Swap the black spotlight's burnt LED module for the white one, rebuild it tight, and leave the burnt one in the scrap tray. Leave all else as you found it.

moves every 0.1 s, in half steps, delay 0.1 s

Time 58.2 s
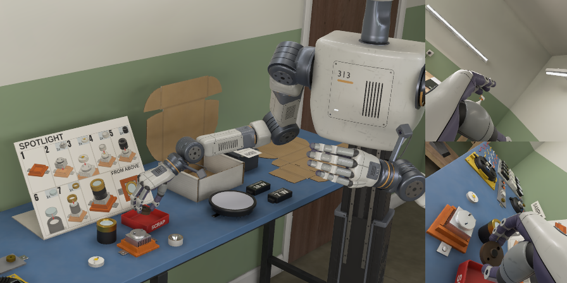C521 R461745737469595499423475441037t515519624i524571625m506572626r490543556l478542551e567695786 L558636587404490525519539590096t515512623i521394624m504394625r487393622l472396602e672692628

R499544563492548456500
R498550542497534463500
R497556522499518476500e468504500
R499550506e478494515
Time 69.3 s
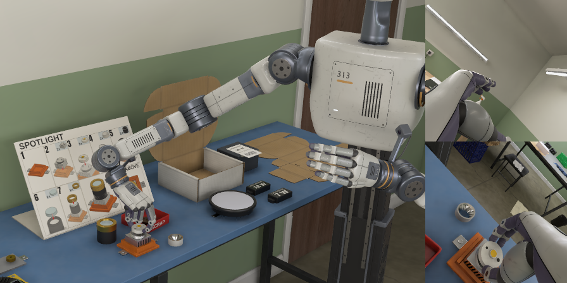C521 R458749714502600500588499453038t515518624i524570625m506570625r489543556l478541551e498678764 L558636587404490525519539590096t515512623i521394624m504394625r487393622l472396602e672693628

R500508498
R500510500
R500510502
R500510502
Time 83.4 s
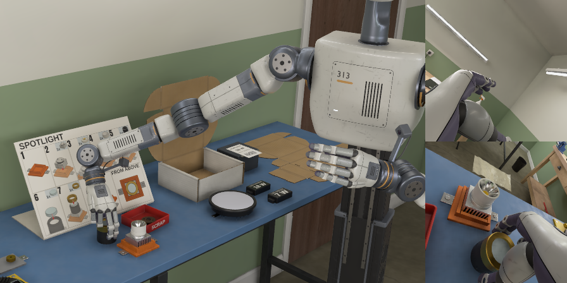C521 R433758724500600500545500411066t515505625i524587626m506586625r490541566l479539559e492677751 L558636587404490525519539590096t515512623i521394624m504394625r487393622l472396602e672693628

Rm500495500
Rt500504500i500495500m500495500
Rt500504500i500495500m500495500
Rt500504500i500495500m500495500
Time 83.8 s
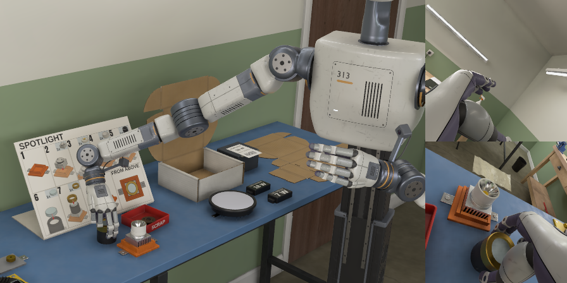C521 R433758724500600500545500411056t515510625i524581626m506580626r490541566l479539559e492677751 L558636587404490525519539590096t515512623i521394624m504394625r487393622l472396602e672693628

Rt500499500i500495500m500501500
Rt500503500i499498500m500498500
Rt500514499i499494499m500493498r500500498l500500498
Rt501525496i499490498m500488497r500500497
Rt502528495i499488498m500488496l501500497
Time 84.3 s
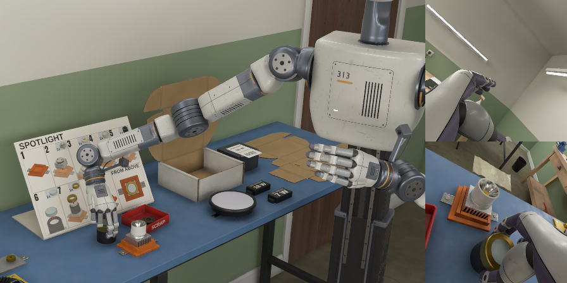C521 R433758724500600500545500411052t515511625i524578625m506578625r490541565l478539559e492677751 L558636587404490525519539590096t515512623i521394624m504394625r487393622l472396602e672693628

Rt502528495i499486498m500486497r500500497
R500500500m499485496r500500497l501501498
Rl501501498
Rr500500497l500500498
Rl500500498
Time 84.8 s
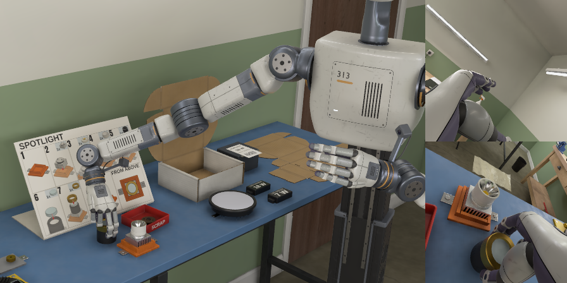C521 R433758724500600500545500411051t515512625i524577625m506578625r490541561l479540555e492677750 L558636587404490525519539590096t515512623i521394624m504394625r487393622l472396602e672693628

Rr499500497l500500498
R500488500
R500464500r500501498l500501498
R504434499500494500500
R519406495500482500500
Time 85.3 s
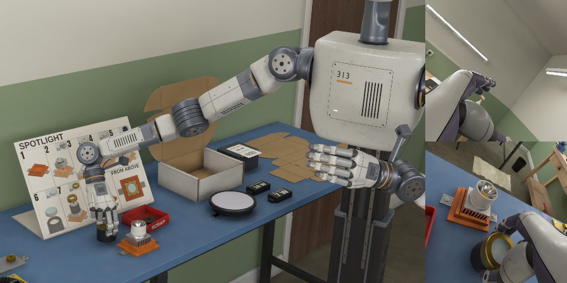C521 R433755723500600500545500411051t515512625i524577626m506577625r490541558l479540553e493677754 L558636587404490525519539590096t515512623i521394624m504394625r487393622l472396602e672693628

R540404487500460500500r499501499l500501499
R564420476500436500500
R575446470498422500500
R575468468498422498500r500501499
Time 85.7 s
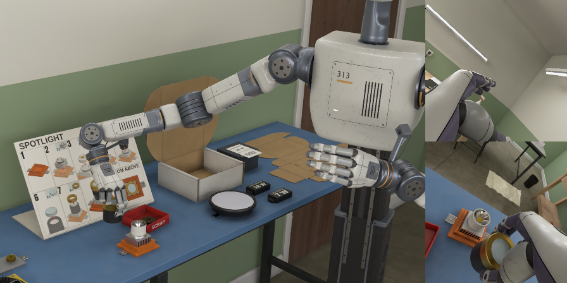C521 R440738721499600500566501425051t515512625i524577626m506577625r490542557l478542551e495675765 L558636587404490525519540590096t515512623i521394624m504394625r487393622l472396602e672693628

R566486473500430498500e492486501
R556496477500442498500e486478502
R542508486500456498500e490486499
R525518491498474498500e497500494
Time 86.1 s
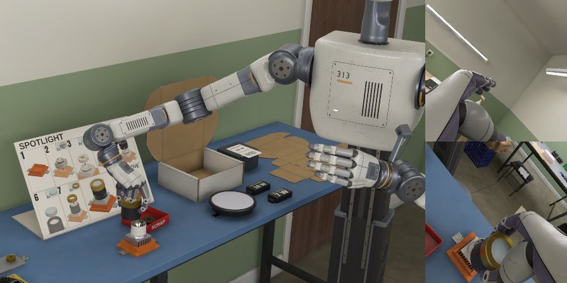C521 R454734715499600500594501465051t515512625i524577626m506577625r490543556l478542551e494672766 L558636587404490525519539590096t515512623i521394624m504394625r487393622l472396602e672693628

R513518494498486500500
R505510497
hold
R500500500
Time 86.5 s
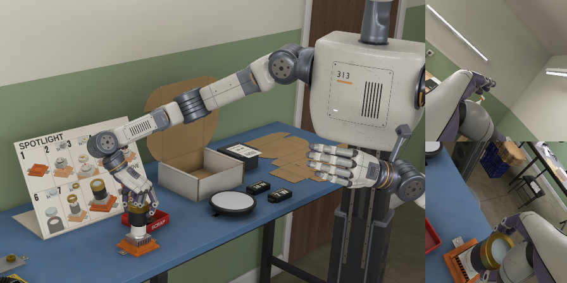C521 R458737714500600500597500477051t515512625i524577626m506577625r490543556l478542551e493672765 L558636587404490525519539590096t515512623i521394624m504394625r487393622l472396602e672693628

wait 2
R500500502
R499502504
R502506502
R502510500
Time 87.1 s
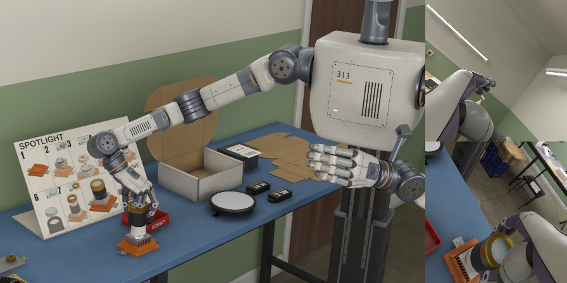C521 R458737714500600499597500477051t515512625i524577626m506577625r490543556l478542551e493672765 L558636587404490525519539590096t515512623i521394624m504394625r487393622l472396602e672693628

R500510500
R498510500
R500510500
R502510500
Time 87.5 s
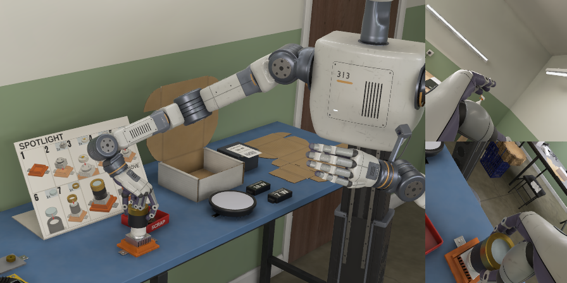C521 R458739715500600499597500477051t515512625i524577626m506577625r490543556l478542551e494673765 L558636587404490525519539590096t515512623i521394624m504394625r487393622l472396602e672693628

R500510500
R500512500
R500512500
R500510500
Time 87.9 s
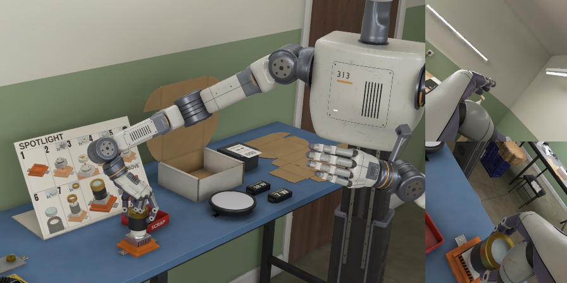C521 R458741715500600499597500477051t515512625i524577626m506577625r490543556l478542551e494674764 L558636587404490525519539590096t515512623i521394624m504394625r487393622l472396602e672693628

R500510500
R500510500
R500510500
R500510500
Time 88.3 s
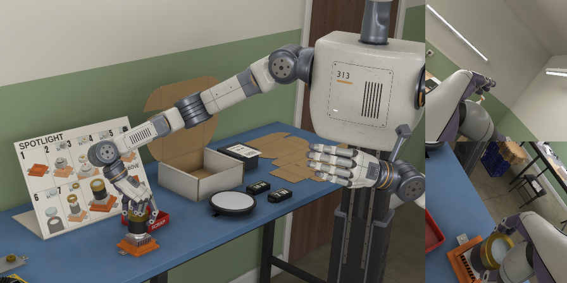C521 R458744715500600499597500477051t515512625i524577626m506577625r490543556l478542551e494675763 L558636587404490525519539590096t515512623i521394624m504394625r487393622l472396602e672693628

R502510500
R500510500m500486497
R500510500
R500510500
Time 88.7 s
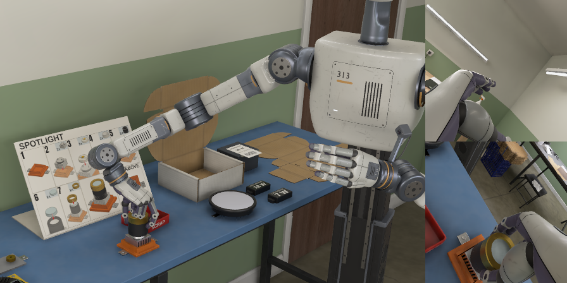C521 R458746715500600500597500477051t515512625i524577626m506577625r490543556l478542551e494676762 L558636587404490525519539590096t515512623i521394624m504394625r487393622l472396602e672693628

hold
R500500500
hold
R500500502
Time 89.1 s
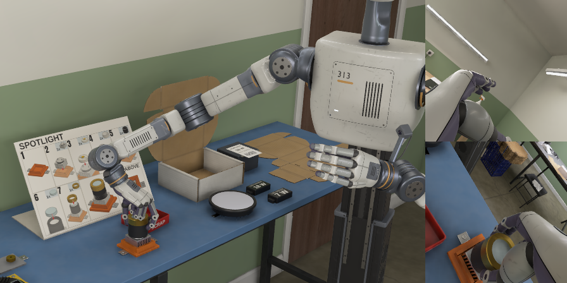C521 R458746714500600499597500477051t515512625i524577626m506578626r490543556l478542551e495676762 L558636587404490525519539590096t515512623i521394624m504394625r487393622l472396602e672693628

hold
hold
hold
R500500502500528500500
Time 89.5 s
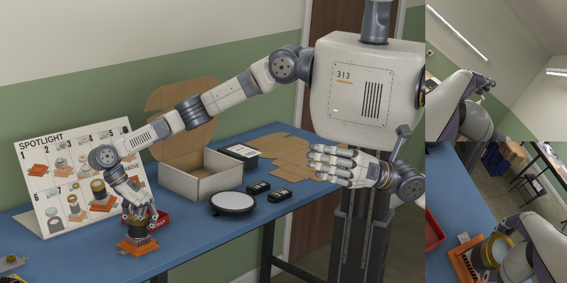C521 R458746714500600499597500477051t515512625i524577626m506578626r490543556l478542551e495676762 L558636587404490525519539590096t515512623i521394624m504394625r487393622l472396602e672693628

R500502500500560500500
R500502500500590500500
R500502498500608500500
R500502500500614498500
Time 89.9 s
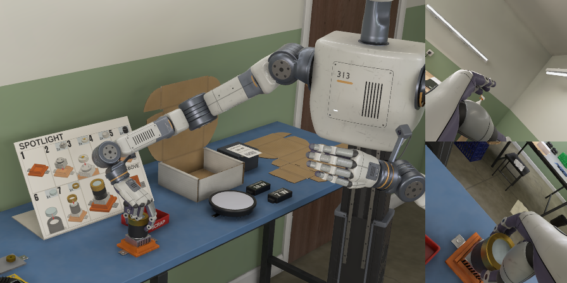C521 R458747714499600500584500445050t514512624i524577626m506578626r490543556l478542551e499678768 L558636587404490525519539590096t515512623i521394624m504394625r487393622l472396602e672693628

R500502500500616500500
R500502500500608500500t505527495i498486497m500485496
R500502502500600500500
R500502502500592500500
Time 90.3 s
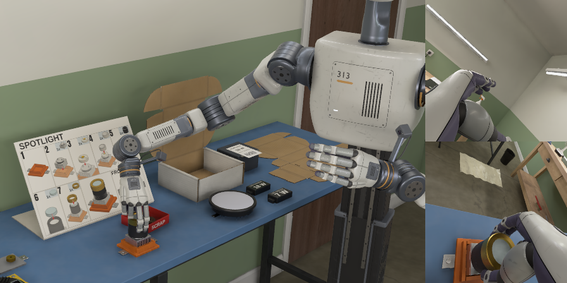C521 R458747713500600500522500403050t514512624i524577626m506578626r490543556l478542551e514683782 L558636587404490525519539590096t515512623i521394624m504394625r487393622l472396602e672693628

R500502502500586500500
R500502500500582500500
R502502500500580500500e570542493
R502502500500580502500
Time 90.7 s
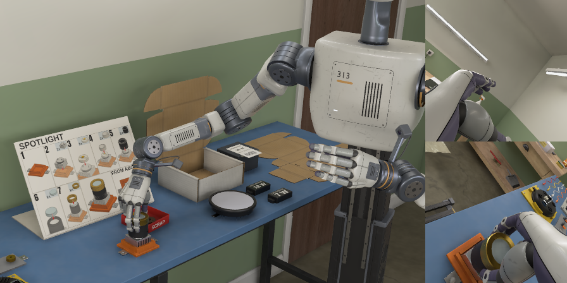C521 R458747713500600500464500407050t515512624i524577625m507578626r490543556l478542551e527687787 L558636587404490525519539590096t515512623i521394624m504394625r487393622l472396602e672693628

R502502500500580500500
R502502500500582500500
R500502500500586500500
R502502500502598498500
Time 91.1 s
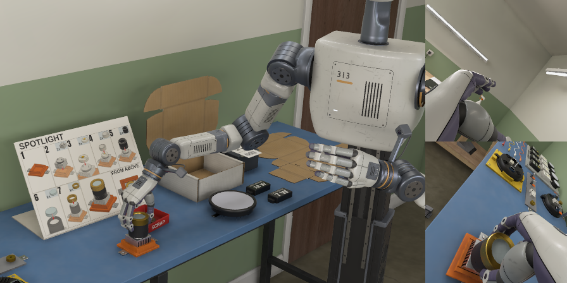C521 R458747713500600499420500440050t515512624i524577625m507578626r490543556l478542551e541699779 L558636587404490525519539590096t515512623i521394624m504394625r487393622l472396602e672693628

R502502500502608498500e539552394
R502504498502614498500e501530421
R500502498500618500500e473516432
R500502500500618500500e461514420
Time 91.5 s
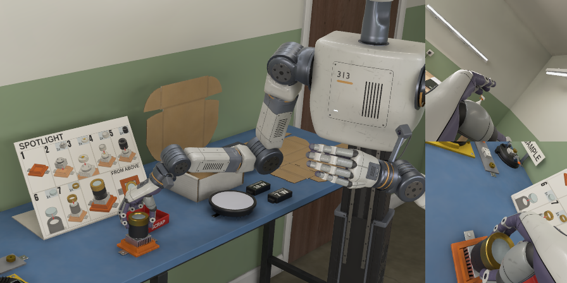C521 R457747713500600500400500506050t516512624i524577625m507578626r490543556l478542551e549709760 L558636587404490525519539590096t515512623i521394624m504394625r487393622l472396602e672693628

R500502500500618500500e455512401
R500502500502620498500
R500502498502618498500
R500502498500614498500
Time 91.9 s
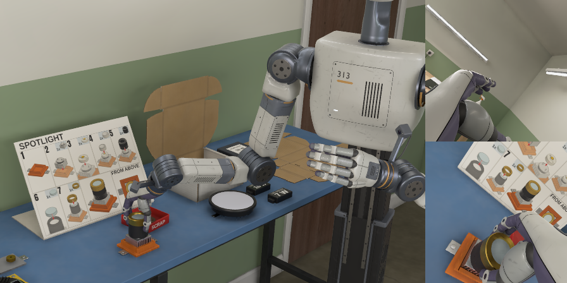C521 R457747714499600499435500576050t516512624i524577625m507577626r490543556l478542551e542711742 L558636587404490525519539590096t515512623i521394624m504394625r487393622l472396602e672693628

R500502498500606498500
R502502498500596498500
R500502498502584498500t502521497i498490498m500489497e460466408
R500502498500576500500t501507500i499496500m500496500e467460405
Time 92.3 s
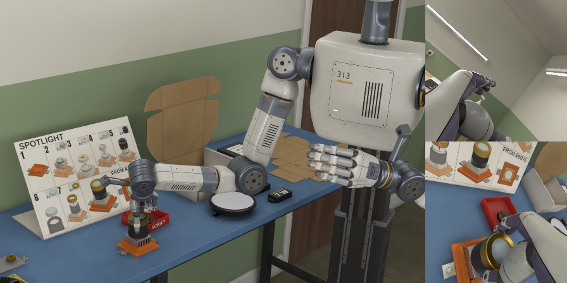C521 R457747714500600500503500600050t515512624i524577625m507578626r490543556l478542551e533708719 L558636587404490525519539590096t515512623i521394624m504394625r487393622l472396602e672693628

R500502498500568500500t500499500i500501500m500501500e468456411
R502502498500544500500t501497500i500503500m500503500
Rt501495500i500505500m500505500
R500502498t501491500i500511500m500510500r500500503l500498504
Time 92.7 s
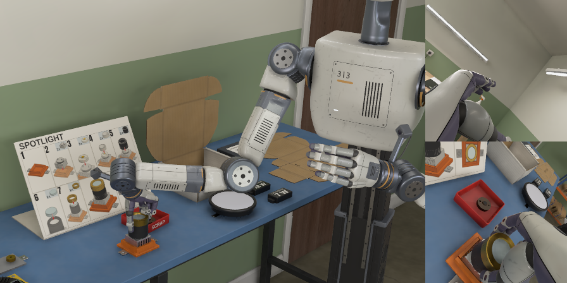C521 R457747714500600500546500589054t515510624i524579625m507580626r490543556l478542551e527701703 L558636587404490525519539590096t515512623i521394624m504394625r487393622l472396602e672693628

Rt500495500i500509500r500499504l500499503
Rt500498500i500505500m500505500r500498507l501498506
R500498500500484500500t500501500m500501499r500499504l500500503
R500498498500454500500t500502500r500501504l500500503
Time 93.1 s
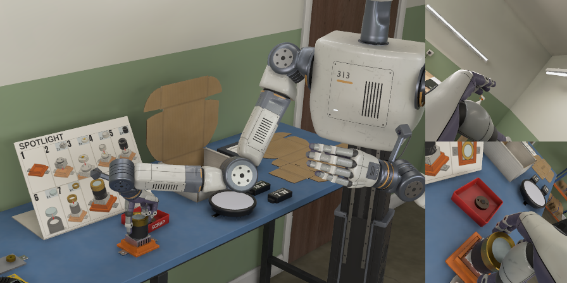C521 R457747714500600500547500588070t515504625i524589625m507589626r490541560l478540555e527701703 L558636587404490525519539590096t515512623i521394624m504394625r487393622l472396602e672693628

R502500498500422500500r500500502l500500502
R504500501500400500500r500500502
R504500501500388500500
R502498500500386500500r500499501l501500501
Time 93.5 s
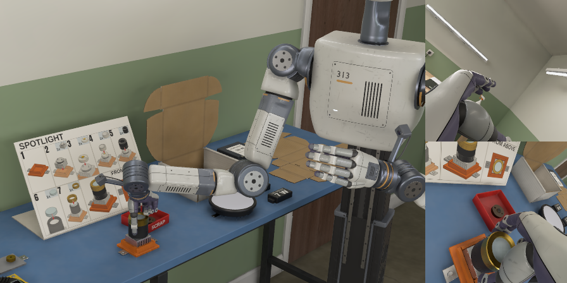C521 R457747714500600500502500600068t516505625i524588625m507589625r490541564l478540558e537707710 L558636587404490525519539590096t515512623i521394624m504394625r487393622l472396602e672693628

R500498502500386500500r500499501e558530621
R498500502500386502500e530514664
R498500502500386500500r500500501l500499501e514498676
R500500502498384500500
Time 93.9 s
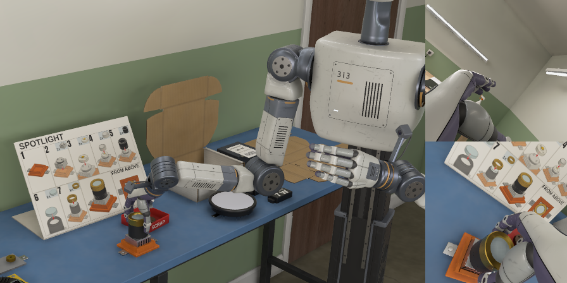C521 R457747714500600501431499572068t516505625i524588625m507589625r490540565l479540559e548713734 L558636587404490525519539590096t515512623i521394624m504394625r487393622l472396602e672693628

R500500502498384500500e495464655
R500500500498384500500
R498498500498384500500
R496498501498386500500
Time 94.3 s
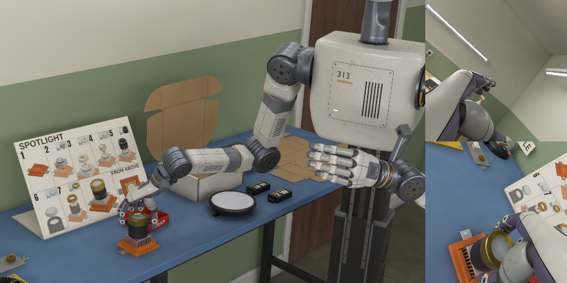C521 R458747714500600501400500499068t516505625i524588625m507589625r490540566l478539560e547706766 L558636587404490525519539590096t515512623i521394624m504394625r487393622l472396602e672693628

R495498503498392500500
R496498501496400499500
R496498499496410499500
R494498501498414500500e397392530
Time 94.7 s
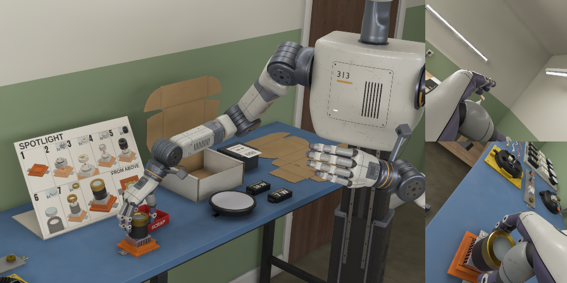C521 R458747714500600501428501431068t516505625i524588625m507589625r490540566l478539560e531686790 L558636587404490525519540590096t515512623i521394624m504394625r487393622l472396602e672693628

R494498501500416498500e415424502
R492496501500416498500
R494496499498408500500
R494496499496400499500
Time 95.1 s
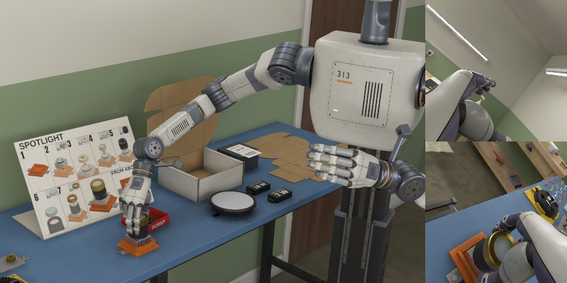C521 R458747714501600502479502402068t516505625i524588625m507589625r490540566l478539560e513670792 L558636587404490525519539590096t515512623i521394624m504394625r487393622l472396602e672693628

R498498498498392500500
R498498498498386500500t499504500i500495500m500495500
R498500498500386500500
R498500500500386500500t500504500i500495500m500495500
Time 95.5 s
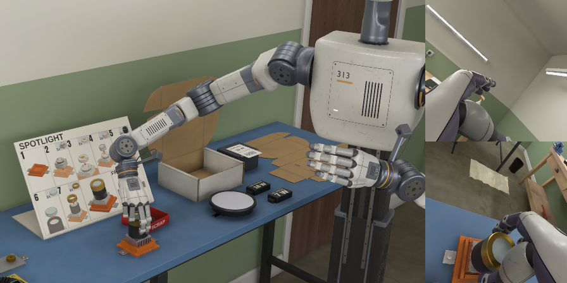C521 R458747714500600500550500413067t515506625i524587625m507588625r490540566l478539560e502671780 L558636587404490525519539590096t515512623i521394624m504394625r487393622l472396602e672693628

R498498500500396500500t500504500i500495500m500495500
R498498500500412500500t500504500i500495500m500495500
R498498500502444500500t500499500i500495500m500495500
Ri500495500m500495500
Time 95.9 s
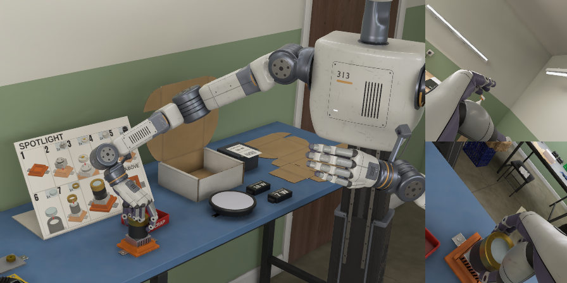C521 R458747714500600499594499467056t515510625i524580625m507581625r490540566l478539560e492671764 L558636587404490525519539590096t515512623i521394624m504394625r487393622l472396602e672693628

Ri499500500m500495500
Rm500495500
Rt500508500i499496500m500498500r500500499l500500499
R498502502500512500500t501517498i500491499m499494498r500500497l501500498
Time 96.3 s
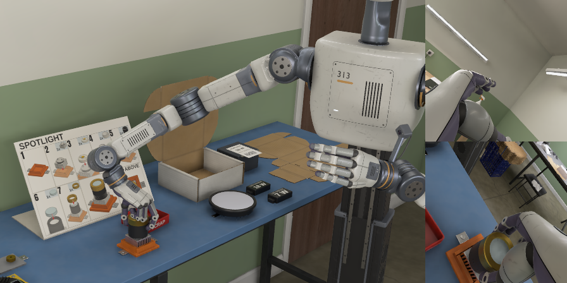C521 R458747714500600500597500477055t515508625i523580625m507577625r490540566l478539560e491671762 L558636587404490525519539590096t515512623i521394624m504394625r487393622l472396602e672693628

R498502502500540500500t501525497i500487498m499490497l501500497
R500502502500570500500t502522497i499488498m499489497r500500497l501501497
R500502502500596500500t503524497i498486498m500486497r500500497
R500502502500610500500t504524496r500500497l501501497
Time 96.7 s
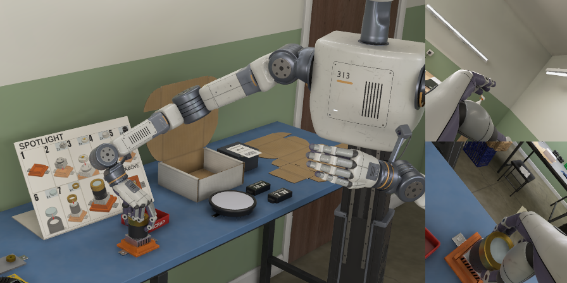C521 R458747714500600500589500454050t513512624i524578625m506577625r490540563l479539557e494671767 L558636586404490525519539590096t515512623i521394624m504394625r487393622l472396602e672693628

R500502502500616500500m500487497r500500497
R499502504500612500500e563492585
R499502504500604500500r500501497l500500498
R501502504500594500500
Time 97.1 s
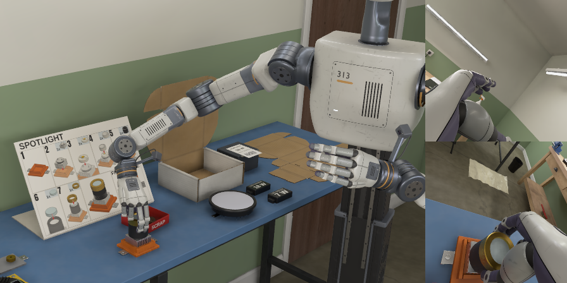C521 R457747713500600500532500405050t514512624i524578625m506577625r490540560l479540554e504670784 L558636587404490525519539590096t515512623i521394624m504394625r487393622l472396602e672693628

R501502504502588500500
R504502503502582500500t504524496r499501498l500501498e540496536
R504502503500578502500e558532522
R504502503500578502500
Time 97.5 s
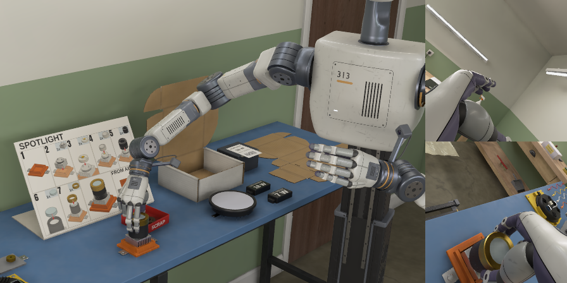C521 R457747714501600501471501404050t514512624i523578626m506577625r490541557l479540552e512668793 L558636587404490525519539590096t515512623i521394624m504394625r487393622l472396602e672693628

R504502503500580500500e589590486
R504502501500582500500r500502499l500501500
R504502501502586500500
R504502501502592500500
